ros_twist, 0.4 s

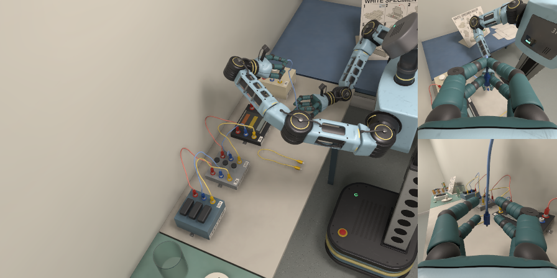R 430 -7 137, 61 78 11, 79 -60 -13, 25, tips 19 -21 131, 19 21 131, -19 20 131, -19 -20 131. L 479 55 430, -52 -74 -43, -82 57 0, 0, tips 19 3 131, 19 -6 131, -19 -11 130, -19 10 130. Base. Camera 1 1263 1615, 38 -51 -77, -88 -45 -13

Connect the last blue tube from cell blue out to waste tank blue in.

right_twist: {linear: {x: 0.002, y: 0.000, z: 0.001}, angular: {x: 0.00, y: 0.00, z: 0.00}}
right_gripper: {position: 0.016}
right_thumb: {thumb_x: 0.000, thumb_y: 0.013, thumb_z: -0.001}
right_index: {index_x: 0.000, index_y: -0.014, index_z: -0.001}
right_middle: {middle_x: 0.000, middle_y: -0.012, middle_z: -0.001}
right_ring: {ring_x: 0.000, ring_y: 0.012, ring_z: -0.001}
left_twist: {linear: {x: 0.000, y: 0.000, z: 0.000}, angular: {x: 0.00, y: 0.00, z: 0.00}}
left_gripper: {position: 0.000}
left_thumb: {thumb_x: 0.000, thumb_y: 0.000, thumb_z: 0.000}
left_index: {index_x: 0.000, index_y: 0.000, index_z: 0.000}
left_middle: {middle_x: 0.000, middle_y: 0.000, middle_z: 0.000}
left_ring: {ring_x: 0.000, ring_y: 0.000, ring_z: 0.000}
cmd_vel: {linear: {x: 0.000, y: 0.000}, angular: {z: 0.000}}
